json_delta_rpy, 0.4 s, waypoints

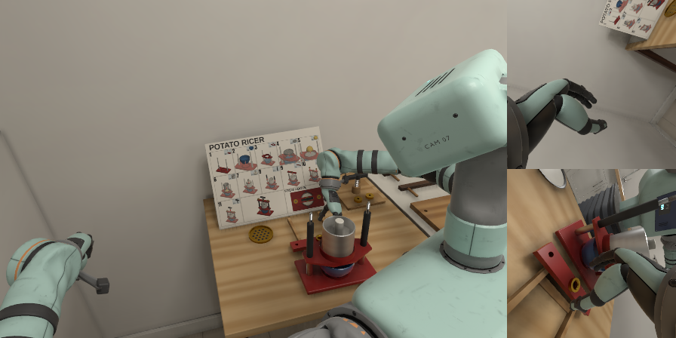R 477 -193 75, 12 35 -93, -93 36 1, 69, tips 13 -2 104, 18 80 105, 4 80 105. L 521 442 271, 40 17 -90, -84 47 -28, 34, tips 12 -16 104, 18 -63 105, 4 -63 105. Base. Camera -83 376 745, 75 -44 -50, -54 -84 -7

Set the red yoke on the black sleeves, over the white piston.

{"right": {"position": {"x": -0.7, "y": 7.8, "z": -15.3}, "rotation": {"roll": 0.4, "pitch": -0.7, "yaw": 0.6}, "thumb": {"thumb_x": 0.1, "thumb_y": 0.1, "thumb_z": 0.0}, "index": {"index_x": 0.0, "index_y": 0.2, "index_z": 0.0}, "middle": {"middle_x": 0.0, "middle_y": 0.2, "middle_z": 0.0}}, "left": {"position": {"x": -0.2, "y": 0.0, "z": 0.1}, "thumb": {"thumb_x": 0.1, "thumb_y": -0.1, "thumb_z": 0.0}, "index": {"index_x": 0.0, "index_y": -0.1, "index_z": 0.0}, "middle": {"middle_x": 0.0, "middle_y": 0.2, "middle_z": -0.1}}}
